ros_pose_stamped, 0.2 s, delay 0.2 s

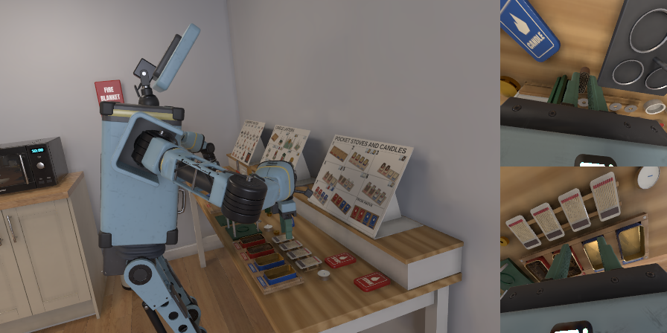R 399 -278 906, 0 0 -100, -14 -99 0, 45. L 376 719 860, 14 -1 -99, 5 100 0, 15. Base. Camera 2 -1222 1386, 29 93 -23, 94 -32 -10
right_pose: {position: {x: 0.3988, y: -0.2782, z: 0.9059}, orientation: {x: 0.998, y: -0.069, z: -0.001, w: 0.001}}
right_gripper: {position: 0.0452}
left_pose: {position: {x: 0.3759, y: 0.7193, z: 0.8596}, orientation: {x: 0.026, y: 0.997, z: -0.001, w: 0.069}}
left_gripper: {position: 0.0150}
base: {forward: 0.0000, left: 0.0000, turn_left: 0.000}

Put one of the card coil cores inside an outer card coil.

right_pose: {position: {x: 0.3982, y: -0.2784, z: 0.9062}, orientation: {x: 0.998, y: -0.069, z: 0.000, w: 0.001}}
left_pose: {position: {x: 0.3274, y: 0.6646, z: 0.9052}, orientation: {x: 0.183, y: 0.982, z: 0.001, w: 0.054}}
left_gripper: {position: 0.0113}
base: {forward: -0.0002, left: 0.0002, turn_left: 0.000}
